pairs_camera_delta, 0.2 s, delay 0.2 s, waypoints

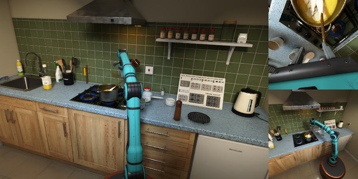R -99 -123 1649, 4 91 42, -57 -33 76, 60. Base. Camera 720, 3 -93 -36

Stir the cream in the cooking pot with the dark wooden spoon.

position x=-29 y=-10 z=+44 rotation rx=-3.8 ry=+3.4 rz=+5.3 grip=-6 | base forward=+0 left=+1 turn_left=+0.0
